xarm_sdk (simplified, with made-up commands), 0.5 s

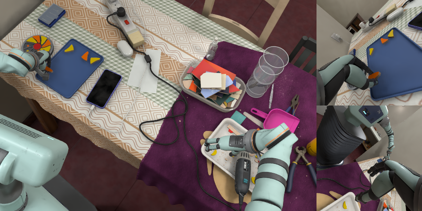R 550 -275 171, 1 12 -99, -45 89 11, 61, tips 12 3 105, 18 76 105, 3 76 105. L 451 397 40, 0 0 -100, -90 -43 0, 6, tips 13 -26 105, 13 -52 106, 5 -37 57. Base. Camera 134 -292 1155, 38 23 -90, 63 -77 7
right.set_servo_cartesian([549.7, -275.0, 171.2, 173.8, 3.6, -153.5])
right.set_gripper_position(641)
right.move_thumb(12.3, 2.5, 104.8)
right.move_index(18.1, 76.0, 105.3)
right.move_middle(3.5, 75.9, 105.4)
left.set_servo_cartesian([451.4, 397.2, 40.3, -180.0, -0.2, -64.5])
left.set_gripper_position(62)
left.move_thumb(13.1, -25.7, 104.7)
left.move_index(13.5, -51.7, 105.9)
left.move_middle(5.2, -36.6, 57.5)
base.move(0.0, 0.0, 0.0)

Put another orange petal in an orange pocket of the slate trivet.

right.set_servo_cartesian([549.5, -275.2, 171.2, 173.9, 3.6, -153.4])
right.set_gripper_position(648)
right.move_thumb(12.3, 2.3, 104.7)
right.move_index(17.5, 76.9, 105.1)
right.move_middle(3.5, 76.1, 105.4)
left.set_servo_cartesian([453.9, 406.4, 45.2, -179.2, 0.4, -63.0])
left.set_gripper_position(0)
left.move_thumb(13.7, -30.8, 103.6)
left.move_index(14.1, -46.5, 104.5)
left.move_middle(5.1, -36.6, 57.3)
